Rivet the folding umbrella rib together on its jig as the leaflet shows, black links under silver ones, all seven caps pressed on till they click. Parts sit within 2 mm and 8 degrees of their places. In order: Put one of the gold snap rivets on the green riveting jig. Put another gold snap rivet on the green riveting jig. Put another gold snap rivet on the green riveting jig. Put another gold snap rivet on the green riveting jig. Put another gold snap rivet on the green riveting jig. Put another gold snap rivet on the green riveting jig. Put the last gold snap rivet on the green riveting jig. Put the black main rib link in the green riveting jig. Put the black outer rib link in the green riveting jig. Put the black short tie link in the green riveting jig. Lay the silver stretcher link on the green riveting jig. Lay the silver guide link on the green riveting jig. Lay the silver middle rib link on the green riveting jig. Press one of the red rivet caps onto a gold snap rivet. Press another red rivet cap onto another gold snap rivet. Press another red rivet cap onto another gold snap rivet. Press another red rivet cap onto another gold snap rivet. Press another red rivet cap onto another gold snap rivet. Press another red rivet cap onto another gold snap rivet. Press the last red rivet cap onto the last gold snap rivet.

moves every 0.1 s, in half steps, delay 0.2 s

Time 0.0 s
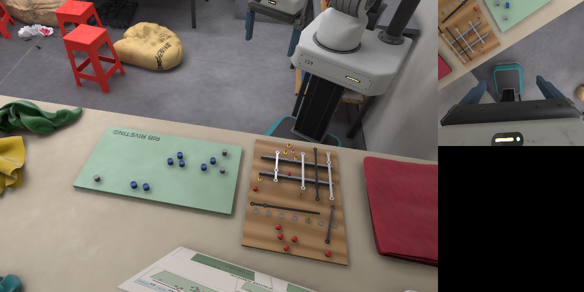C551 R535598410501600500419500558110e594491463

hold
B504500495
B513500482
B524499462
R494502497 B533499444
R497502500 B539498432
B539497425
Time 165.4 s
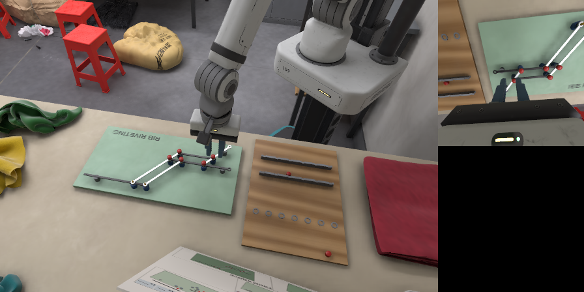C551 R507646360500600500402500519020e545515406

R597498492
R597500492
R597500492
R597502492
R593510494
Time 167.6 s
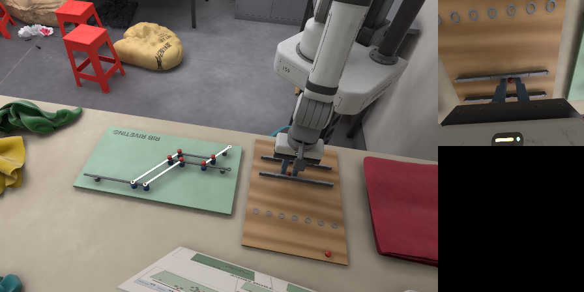C551 R552660356501600501402500519020e565517392

R500500503500500500480
hold
R500500500
hold
hold
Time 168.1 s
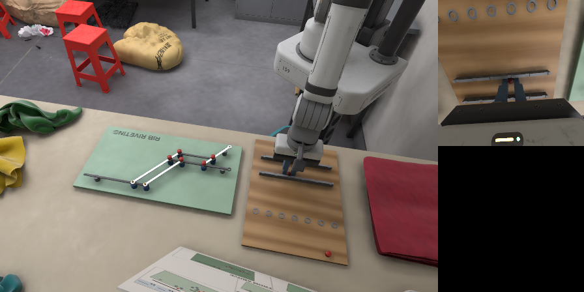C551 R552661357500600501402500519011e564517392

hold
R500484500
R500466500
R494446500
R482436499
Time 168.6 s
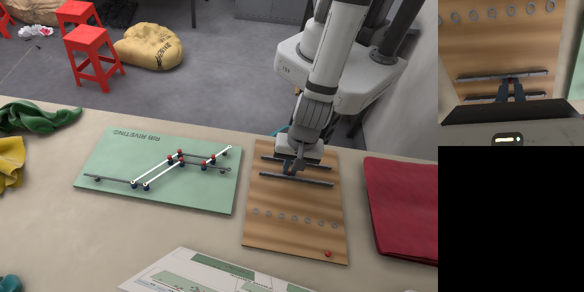C551 R552657356500600500402500519011e565515394

R449446493
R418466489500500500500
R400486484
R396496486
R396500486
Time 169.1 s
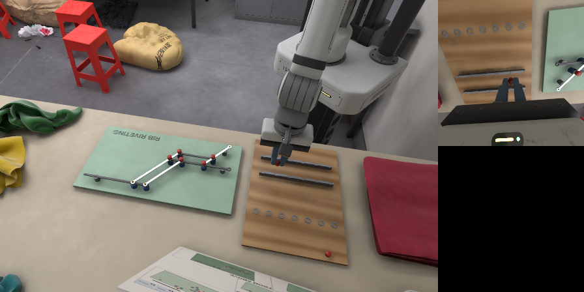C551 R536646354501600500402501519011e560511402

R396500486
R398500487
R398500487
R396500486
R396500486
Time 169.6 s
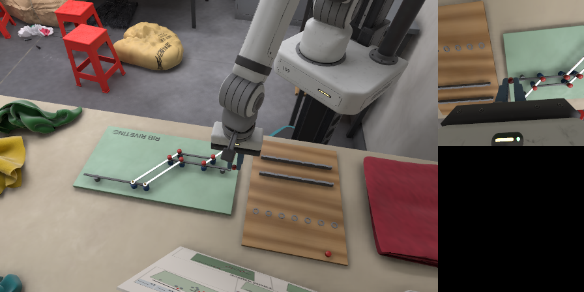C551 R509646351501600500402501519011e545519401

R396500486
R398500487
R399500485
R399500485
R403500487500500503500
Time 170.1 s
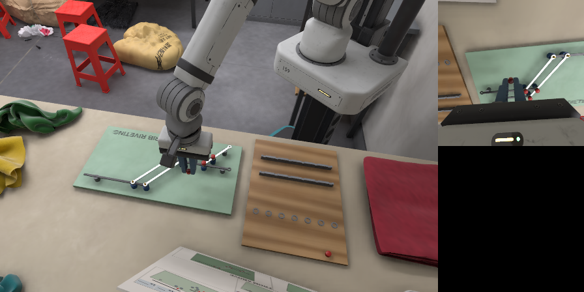C551 R478646346501600500402501519011e531531400

R412502489
R430508490
R449512493
R472512495
R489510498
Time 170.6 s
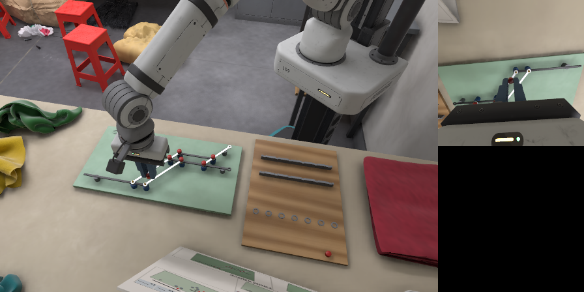C551 R458648344500600500402500519011e520546398

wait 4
R500500500
hold
hold
R500512503
R500524503499500499500
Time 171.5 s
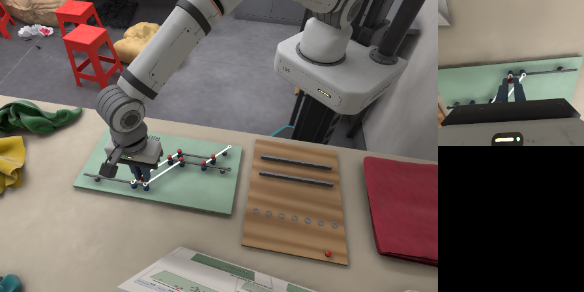C551 R458649343500600500402500519011e519548398

R501526501
R501520501
R501514501
R500514500
R500516500
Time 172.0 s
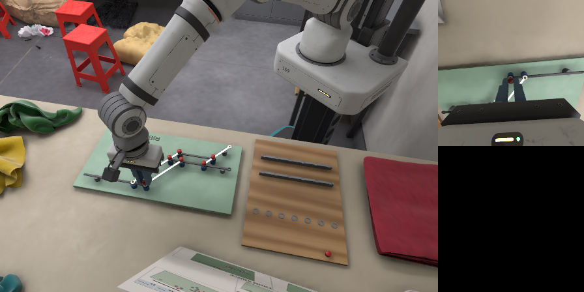C551 R458654344501600500402501519011e518550397

R500518500
hold
hold
hold
R501508501
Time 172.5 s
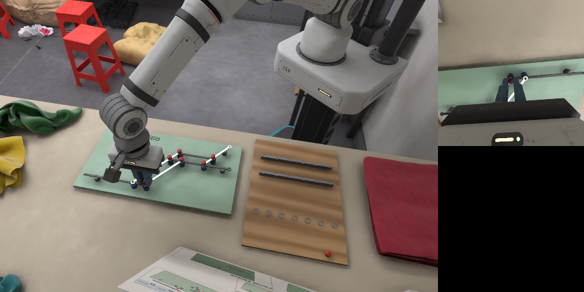C551 R458655344500600499402500519011e518551397

R501500501501500499510
R500500500501500499509
R500500500
hold
hold
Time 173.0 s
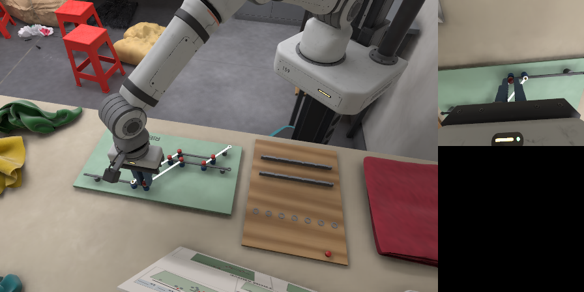C551 R458655344501600500402501519020e518551397

hold
R500484500
R504468498
R524458492
R548462484
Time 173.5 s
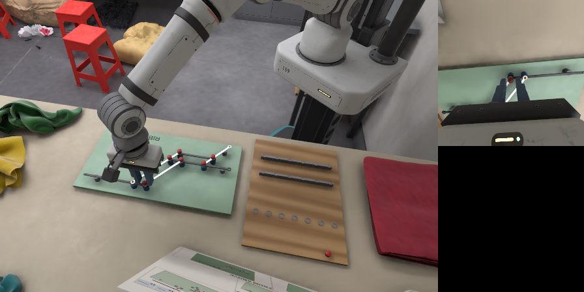C551 R458651344501600500402501519020e519549398

R571474473
R586490466
R593498464
R595498465
R593498464
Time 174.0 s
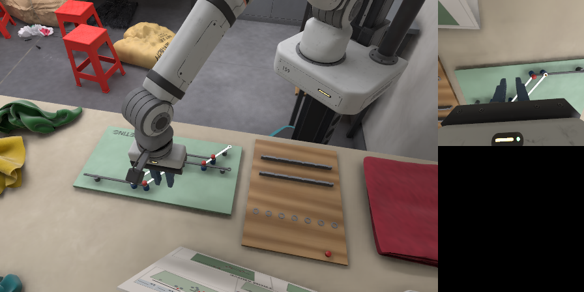C551 R477646336501600500402501519020e530538395

R593500464
R593500464500500500500
R595500465
R595498465
R593498464
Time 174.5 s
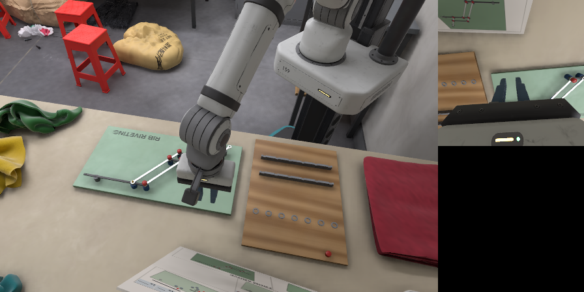C551 R505646325500600500402500519020e543532389

R595500462
R596500464
R595500465
R593498464
R593500464
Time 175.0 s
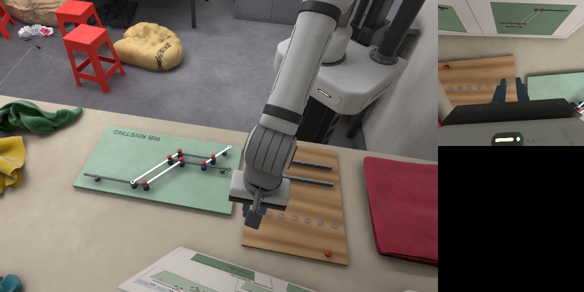C551 R530646316500600500402500519020e556530384

R595500465
R595500465
R593500464
R588510467
R578520472
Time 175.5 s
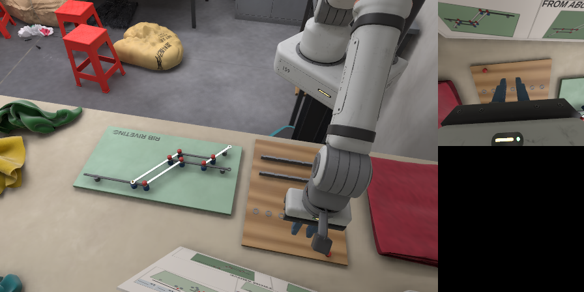C551 R553646307500600500402500519020e570531378

R554532480
R529538489
R511530497
R504516498
hold
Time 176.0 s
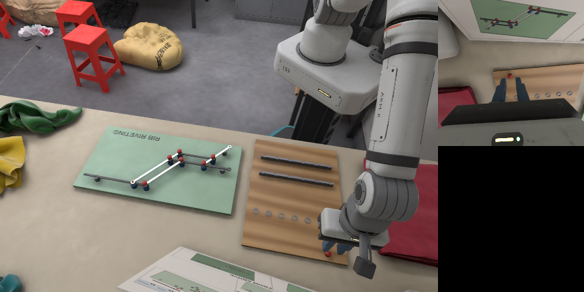C551 R566654302500600500402500519020e576536373

R500502500
hold
hold
hold
R500514500
R500528500
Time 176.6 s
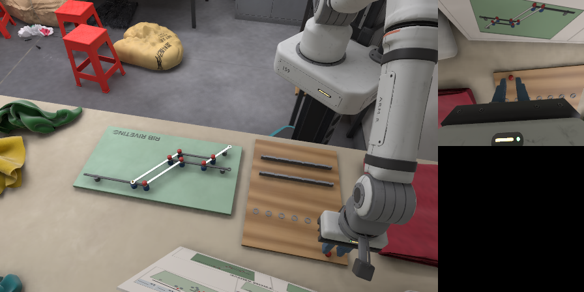C551 R566655302500600500402500519020e576537373

R500530500
R500520500
R501510501
R500506500
R500502500
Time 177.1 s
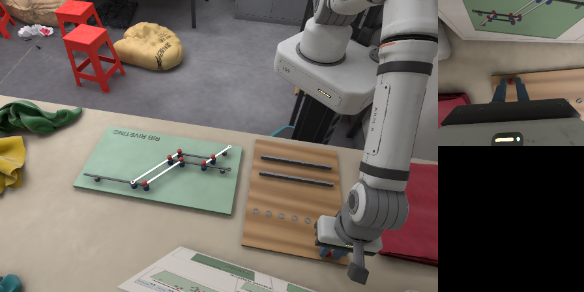C551 R566660302500600500402500519020e575540371

hold
R500498500500500500480
hold
hold
hold
hold
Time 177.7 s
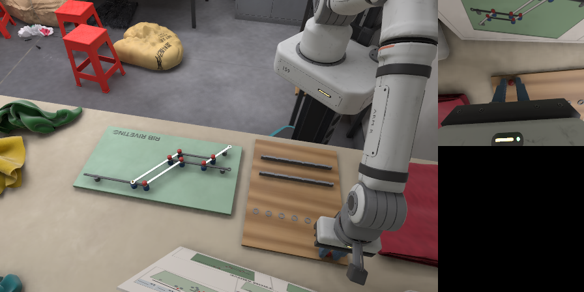C551 R566661302500600500402500519012e575541371

hold
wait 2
R501484501
R499466501
R494446503
R482436508
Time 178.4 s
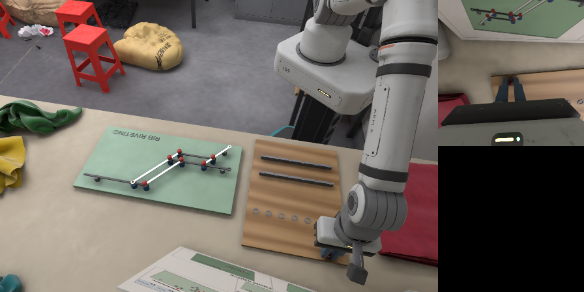C551 R566657302500600500402500519011e576539372

R450446519
R416466529
R399486535
R395496536
R397498538
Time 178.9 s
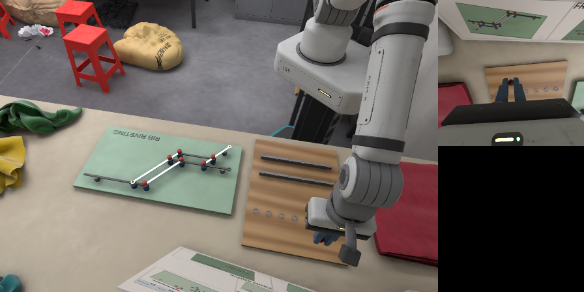C551 R553646307501600500402501519011e568531379

R397498538
R395500536
R395500536
R397500538
R397500538
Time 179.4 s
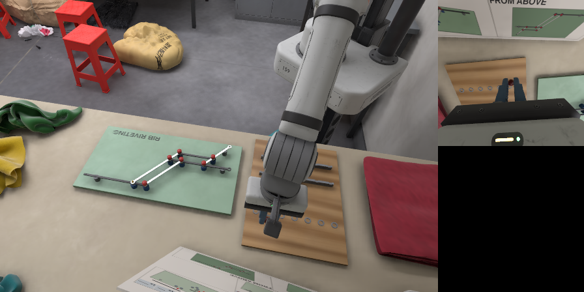C551 R525646317501600500402501519011e553531384

R395500536
R395500536
R397500538
R398498536
R398500536
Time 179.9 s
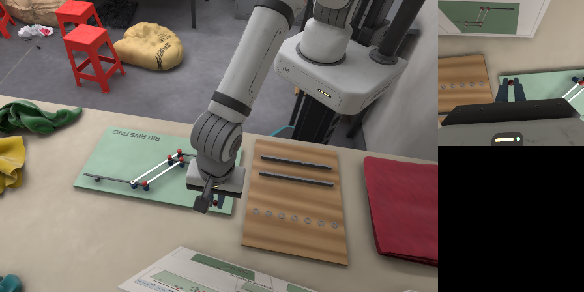C551 R497646327501600500402501519011e538535390

R395500536
R397500538
R398500536500502503500
R405500535
R415502530
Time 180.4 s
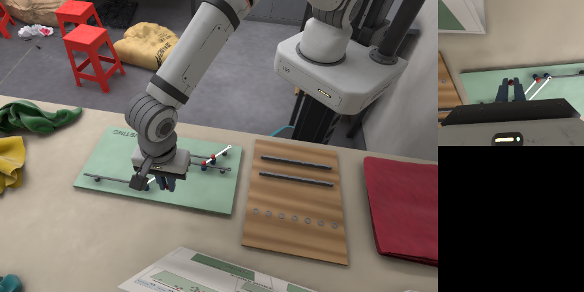C551 R466646338501600500402501519011e524544396

R432508524
R451512517
R474512511
R490510505
hold
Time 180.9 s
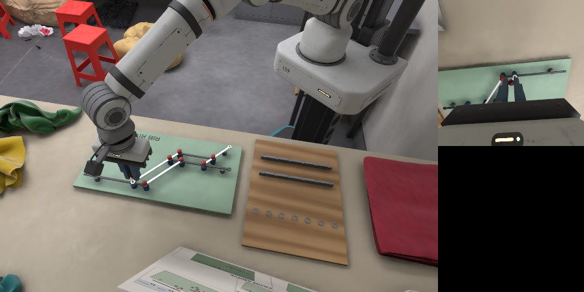C551 R450648344500600500402500519011e516553399

hold
R500500500
hold
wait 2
R501512501
R501524501500500497500
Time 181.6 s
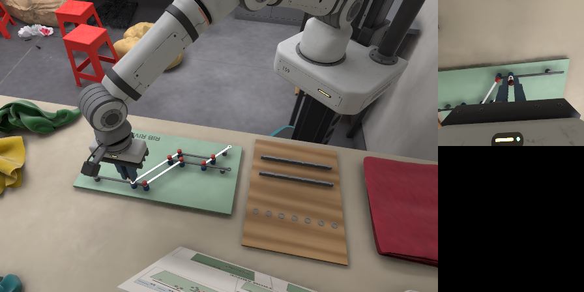C551 R449649344500600500402500519011e515554399

R500526500
R500520500
R500516500
R500514500
R500516500
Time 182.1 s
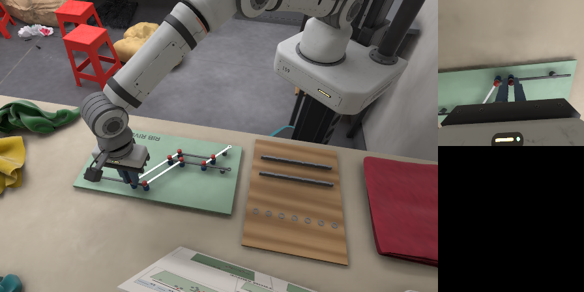C551 R449654344501600500402501519011e514558398

R500520500
R500520500500500500500
hold
hold
R501508501
